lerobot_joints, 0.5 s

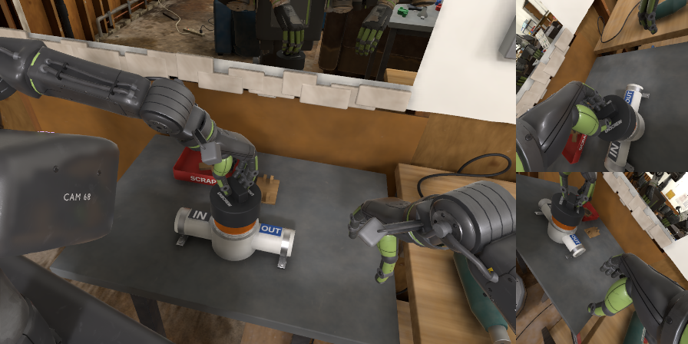R joints 120 75 -97 122 -77 67 -169, 401 -220 175, -1 0 -100, 78 63 -1, 72, tips 15 3 125, 21 90 125, 4 91 126, -12 91 122, -28 92 108. L joints 127 32 -107 116 90 -58 57, 434 46 172, 0 -1 -100, -86 51 -1, 17, tips 16 -30 124, 21 -63 125, 4 -62 125, -13 -61 122, -28 -59 109. Torso joints 302. Base. Camera 1 -198 636, 69 32 -65, 45 -89 5
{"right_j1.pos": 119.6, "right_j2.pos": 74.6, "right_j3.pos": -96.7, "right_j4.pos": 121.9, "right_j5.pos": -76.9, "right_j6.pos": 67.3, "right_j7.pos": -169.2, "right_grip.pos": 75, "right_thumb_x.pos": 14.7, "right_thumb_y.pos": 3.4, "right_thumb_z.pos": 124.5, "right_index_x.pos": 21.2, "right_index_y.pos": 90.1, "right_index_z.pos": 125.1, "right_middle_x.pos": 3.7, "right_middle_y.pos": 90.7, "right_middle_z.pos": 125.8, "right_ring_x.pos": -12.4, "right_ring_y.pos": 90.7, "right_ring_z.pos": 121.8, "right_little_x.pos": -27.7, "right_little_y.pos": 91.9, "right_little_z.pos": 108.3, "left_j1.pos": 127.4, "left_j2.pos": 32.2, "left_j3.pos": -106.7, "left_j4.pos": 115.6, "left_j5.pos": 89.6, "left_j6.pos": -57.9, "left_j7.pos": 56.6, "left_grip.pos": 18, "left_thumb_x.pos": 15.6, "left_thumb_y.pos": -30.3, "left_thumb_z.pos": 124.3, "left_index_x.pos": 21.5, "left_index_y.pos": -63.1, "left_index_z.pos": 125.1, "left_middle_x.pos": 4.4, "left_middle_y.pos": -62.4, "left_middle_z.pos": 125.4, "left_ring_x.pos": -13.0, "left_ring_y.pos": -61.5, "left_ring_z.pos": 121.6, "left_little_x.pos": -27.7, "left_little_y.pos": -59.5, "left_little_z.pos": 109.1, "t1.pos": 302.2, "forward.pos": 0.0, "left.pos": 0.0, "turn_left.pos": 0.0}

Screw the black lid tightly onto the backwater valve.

{"right_j1.pos": 119.6, "right_j2.pos": 74.7, "right_j3.pos": -96.7, "right_j4.pos": 121.8, "right_j5.pos": -77.1, "right_j6.pos": 67.4, "right_j7.pos": -169.2, "right_grip.pos": 75, "right_thumb_x.pos": 14.7, "right_thumb_y.pos": 2.7, "right_thumb_z.pos": 124.1, "right_index_x.pos": 21.2, "right_index_y.pos": 90.3, "right_index_z.pos": 125.1, "right_middle_x.pos": 3.8, "right_middle_y.pos": 91.3, "right_middle_z.pos": 125.0, "right_ring_x.pos": -12.3, "right_ring_y.pos": 90.9, "right_ring_z.pos": 121.8, "right_little_x.pos": -27.6, "right_little_y.pos": 91.9, "right_little_z.pos": 108.3, "left_j1.pos": 127.4, "left_j2.pos": 32.1, "left_j3.pos": -106.7, "left_j4.pos": 115.6, "left_j5.pos": 89.7, "left_j6.pos": -58.0, "left_j7.pos": 56.5, "left_grip.pos": 3, "left_thumb_x.pos": 15.2, "left_thumb_y.pos": -42.8, "left_thumb_z.pos": 120.9, "left_index_x.pos": 20.9, "left_index_y.pos": -57.2, "left_index_z.pos": 123.3, "left_middle_x.pos": 4.7, "left_middle_y.pos": -57.5, "left_middle_z.pos": 123.5, "left_ring_x.pos": -12.8, "left_ring_y.pos": -60.4, "left_ring_z.pos": 121.6, "left_little_x.pos": -27.6, "left_little_y.pos": -60.2, "left_little_z.pos": 109.1, "t1.pos": 302.2, "forward.pos": 0.0, "left.pos": -0.1, "turn_left.pos": 0.0}
